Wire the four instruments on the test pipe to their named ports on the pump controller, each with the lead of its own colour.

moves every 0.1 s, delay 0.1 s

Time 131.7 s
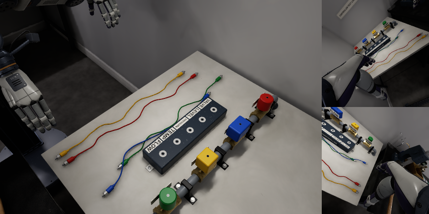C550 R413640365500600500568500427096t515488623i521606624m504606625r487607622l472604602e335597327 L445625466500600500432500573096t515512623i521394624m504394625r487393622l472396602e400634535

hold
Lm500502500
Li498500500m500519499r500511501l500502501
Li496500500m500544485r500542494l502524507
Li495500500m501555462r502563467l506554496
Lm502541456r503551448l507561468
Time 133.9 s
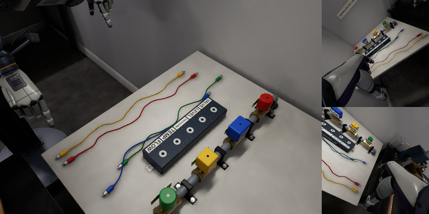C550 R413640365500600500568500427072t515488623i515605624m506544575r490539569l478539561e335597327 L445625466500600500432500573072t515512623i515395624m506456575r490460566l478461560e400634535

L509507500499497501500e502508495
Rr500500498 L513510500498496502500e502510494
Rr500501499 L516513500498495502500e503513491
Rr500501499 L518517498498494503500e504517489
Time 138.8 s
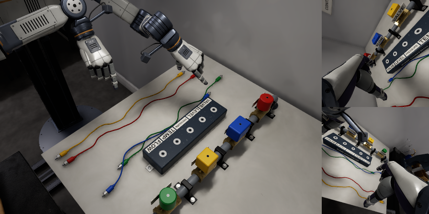C550 R457640404500600500559500420072t515488623i515605624m506544575r490540566l478539560e375597375 L531654420528591530427500568072t515512623i515394624m506456575r490460566l478461560e486648495

B493551488
B494544490
B495535492
B496526494
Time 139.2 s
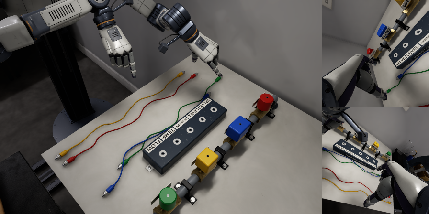C550 R471640417500600500556500417072t515488623i515605624m506544575r490540566l478539560e387597390 L545654430529591529429500570072t515512623i515394624m506456575r490460566l478461560e502648506

B497517496
B499508498
hold
hold
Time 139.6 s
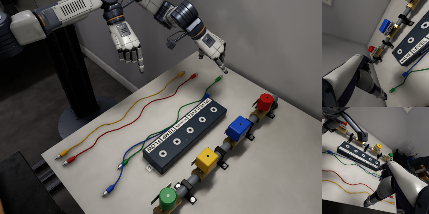C550 R476640422500600500555500417072t515488623i515605624m506544575r490540566l478539560e392597396 L550654434529592528430500571072t515512623i515394624m506456575r490460566l478461560e509648510

hold
hold
hold
hold
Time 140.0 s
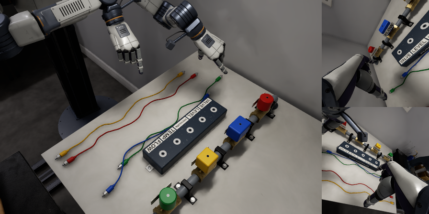C550 R475640421500600500555500417072t515488623i515605624m506544575r490540566l478539560e392597395 L549654433529591528430500571072t515512623i515394624m506456575r490460566l478461560e508648510

R501501500501500500500
R503502502502499499500
R506503505504499497500
R509504507506498496500
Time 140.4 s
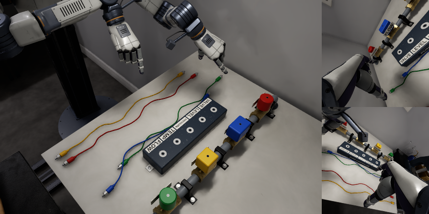C550 R476641421500600501556501417072t515488623i515605624m506544575r490540566l478539560e392597396 L549654433529591528430500571072t515512623i515394624m506456575r490460566l478461560e508648510

R511505509508497495500e499507499
R514506510510497493500e497508498
R516506513512497492500e497510498
R518506515515496491500e497511498
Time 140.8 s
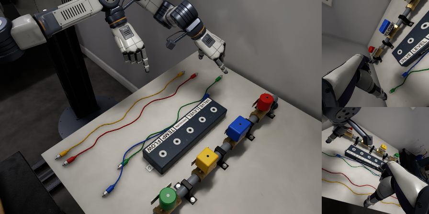C550 R480642425507599511559505419072t515488623i515605624m506544575r490540566l478539560e391600395 L550654433529591528430500571072t515512623i515394624m506456575r490460566l478461560e508647510

R521504517517496489500e498513499
R522502518518497487500e496515498
R523500519519497486500e495518498
R524497519521497485500e496518499
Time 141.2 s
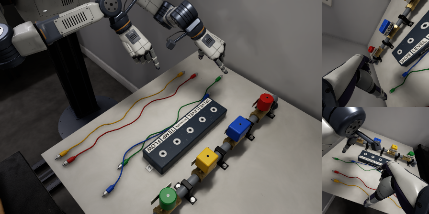C550 R489644432520592533564513424072t515488623i515605624m506544575r490540566l478539560e390605395 L550654434529591528430500571072t515512623i515394624m506456575r490460566l478461560e508648510

R525493518523497484500e496521500
R525489515524498482500e493522499
R523485512525499481500e493524500
R522481508526500479500e492524500
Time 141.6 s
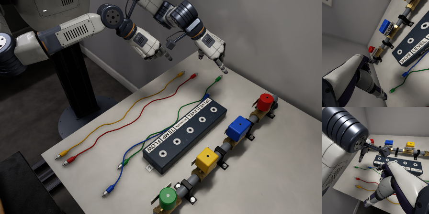C550 R500641441536572559570520432072t515488623i515605624m506544575r490540566l478539560e389613395 L549654434529591528430500571072t515512623i515394624m506456575r490460566l478461560e508648510

R520477504527501478500e492525501
R517474497528502477500e492526502
R514472490528503476500e491527503
R510470482529504475500e490527504
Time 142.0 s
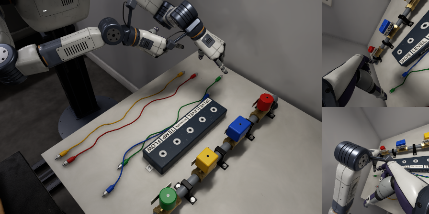C550 R508631443553534578576522439072t515488623i515605624m506544575r490540566l478539560e386622395 L549654434529591528430500571072t515512623i515394624m506456575r490460566l478461560e508648510

R504470475528506475500e490527505
R499472467528508474500e489528506
R493473459530509474500e489528507
R487475451534509474500e490527508
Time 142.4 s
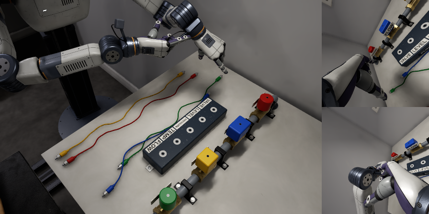C550 R511619436561490578579518441072t515488623i515605624m506544575r490540566l478539560e382632397 L549654433529591528430500571072t515512623i515394624m506456575r490460566l478461560e508648510

R483477439544509475500e492526509
R480482428557507476500e496524511
R479491418568504477500e500520512
R479502415570502477500e503513510
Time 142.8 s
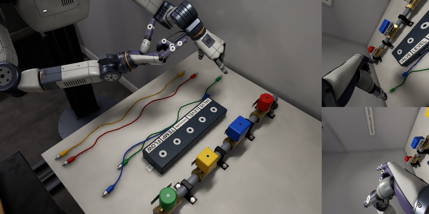C550 R504606410554427543579525443072t515488623i515605624m506544575r490540566l478539560e379642400 L549654434529591528430500571072t515512623i515394624m506456575r490460566l478461560e508648510

R478511414568502476500e505507508
R477517416562504475500e506502505
R474521418557506474500e507499503
R471524423552509473500e507495500
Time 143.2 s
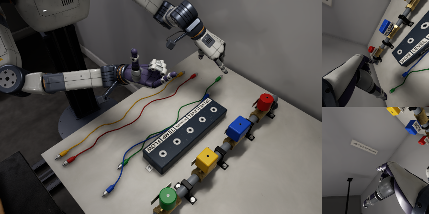C550 R494608373525411463588537470072t515488623i515606624m506544575r490540566l478539560e380645403 L549654434529591528430500571072t515512623i515394624m506456575r490460566l478461560e508648510

R470526432548511473500e507491498
R470529441545513473500e508490498
R470531451541514474500e508490498
R472533461538515475500e507490498
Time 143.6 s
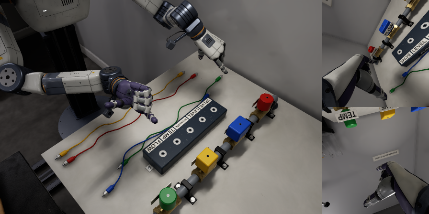C550 R480620343488450414595519476072t515488623i515606624m506544575r490540566l478539560e382642402 L549654433529591528430500571072t515512623i515394624m506456575r490460566l478461560e508648510

R474533471535515477500e506490498
R476533479532515478500e506491498
R479532487529515480500e505492499
R482529493525515482500e505493499
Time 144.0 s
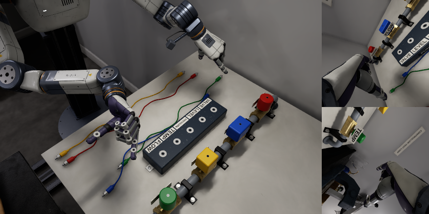C550 R468635330461503408592503461072t515488623i515606624m506544575r490540566l478539560e385639401 L549654433529591528430500571072t515512623i515394624m506456575r490460566l478461560e508648510

R485525497523514485500e505493499
R488523500520513487500e504494499
R490519502517511489500e503495499
R492516503514509491500e502496499
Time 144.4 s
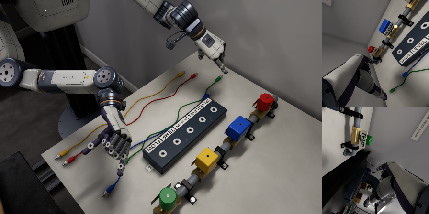C550 R461648329450541424583498444072t515488623i515606624m506544575r490540566l478539560e386636401 L549654434529591528430500571072t515512623i515394624m506456575r490460566l478461560e508648510

R494512504512508493500e502496500
R495509504509506495500e502497500
R497506503506504497500e501498500
R498504501503502498500
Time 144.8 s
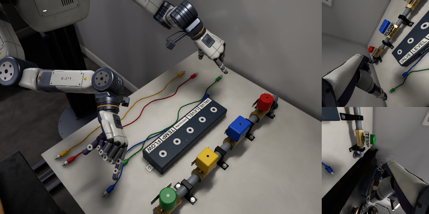C550 R458653331447557437576499436072t515488623i515606624m506544575r490540566l478539560e387635401 L549654434529591528430500571072t515512623i515394624m506456575r490460566l478461560e508648510

hold
hold
hold
R500510500t500509502i500491502 L500510501t500491502i500509502
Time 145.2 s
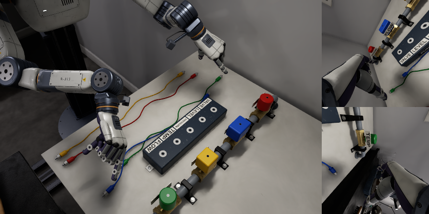C550 R458655332447560440575500434072t515488623i515606624m506544575r490540566l478539560e387635401 L549654434529591528430500571072t515512623i515394624m506456575r490460566l478461560e508648510

R500522500t500512501i500489501 L501523501t500488501i500511501
R500537500t500512501i500487501 L502537501t500488501i500513501
R500543500t500511500i500489500 L503544501t500489500i500511500
R500543500t500511500i500488500 L502543501t500489500i500512500
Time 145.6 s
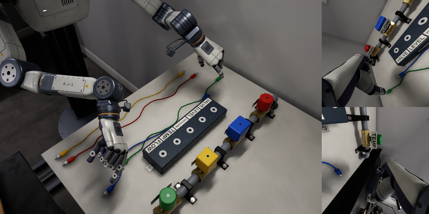C550 R457665332447560440575500434052t515500625i515592625m506544575r490540566l478539560e387638402 L550664434529591528430500571052t515500625i515408625m506456575r490460566l478461560e507651512

R500535500t500511500i500488500 L501536502500499500500t500489500i500512500
R500524500500500500500t500511500i500488500 L501524501t500489500i500512500
R500515500t500510500i500488500 L501515501t500490500i500512500
R500507500t500509500i500490500 Lt500491500i500510500
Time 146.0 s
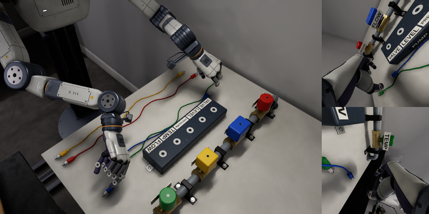C550 R457677332447560440575500433031t515514625i516577626m506544575r490540566l478539560e388642405 L551677434529591529429500571031t515486625i515423626m506456575r490460566l478461560e504656515

R500503500t500509500i500495500 L500502500t500491500i500505500
Rt500503499i500494499l501500499 Lt500497499i500506499m500500499l501500499
Rt502520495i503477493m500500497r500500497l501500498 Lt502480495i503523493m500500497r500500498l501500498
Rt500505499i500495499m500500499r500500499l500500499 Lt500495499i500505499m500500499r500500499l500500499
